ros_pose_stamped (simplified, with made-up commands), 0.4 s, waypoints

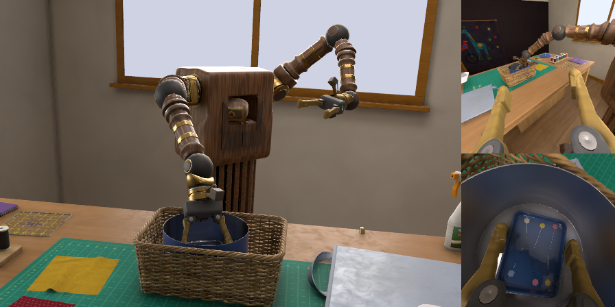R 688 -521 937, 57 -23 -79, -39 -92 -1, 100. L 416 84 1192, 9 -99 -7, -98 -10 18, 100. Camera 1472 -1055 1414, -77 58 -25, 59 80 3
right_pose: {position: {x: 0.6882, y: -0.5210, z: 0.9372}, orientation: {x: 0.928, y: -0.188, z: 0.317, w: 0.061}}
right_gripper: {position: 0.1000}
left_pose: {position: {x: 0.4160, y: 0.0840, z: 1.1915}, orientation: {x: 0.581, y: -0.443, z: 0.461, w: 0.504}}
left_gripper: {position: 0.1000}

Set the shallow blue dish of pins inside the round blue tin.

right_pose: {position: {x: 0.6880, y: -0.5222, z: 0.9449}, orientation: {x: 0.927, y: -0.187, z: 0.319, w: 0.063}}
left_pose: {position: {x: 0.4170, y: 0.0843, z: 1.1912}, orientation: {x: 0.582, y: -0.443, z: 0.461, w: 0.503}}
